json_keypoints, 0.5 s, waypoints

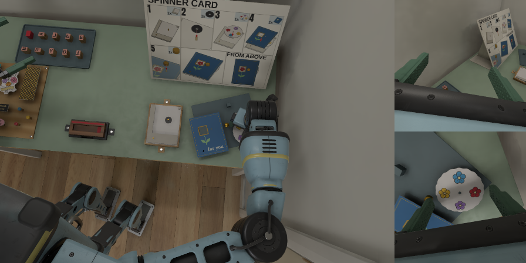R 519 -449 45, 1 -1 -100, -8 -100 0, 101. L 463 235 274, 85 -50 -18, -53 -80 -28, 110. Base. Camera 274 -364 946, 20 8 -98, 36 -93 0
{"right": {"points": [518.1, -448.2, 165.2, 523.7, -388.7, 44.9, 514.3, -509.0, 45.5]}, "left": {"points": [361.2, 295.2, 295.1, 428.3, 183.3, 255.3, 497.4, 287.1, 292.1]}, "base": [0.0, 0.0, 0.000]}

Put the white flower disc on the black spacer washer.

{"right": {"points": [519.1, -447.6, 150.9, 524.5, -388.2, 30.6, 515.2, -508.5, 31.2]}, "left": {"points": [361.2, 295.2, 295.0, 428.3, 183.2, 255.2, 497.4, 287.0, 292.0]}, "base": [-0.1, 0.0, 0.000]}
